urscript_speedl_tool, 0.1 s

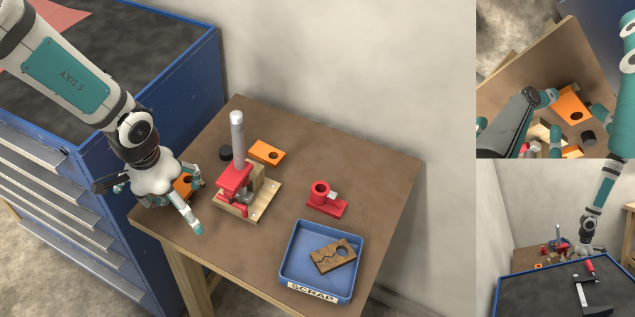R -179 678 478, 7 99 12, 49 -13 86, 70, tips 0 -6 146, 102 -33 137, 36 49 147, -36 49 147, -102 -33 137. Base. Camera 1504, -4 76 65, 100 5 0

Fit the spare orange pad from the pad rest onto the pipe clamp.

speedl(in_tool([0.001, 0.011, 0.036, 0.00, -0.01, 0.04]), a=5)
rq_move(142)
set_thumb([0.000, 0.000, 0.000])
set_index([0.000, 0.000, 0.000])
set_middle([0.000, 0.000, 0.000])
set_ring([0.000, 0.000, 0.000])
set_little([0.000, 0.000, 0.000])
set_base([0.000, 0.000, 0.00])
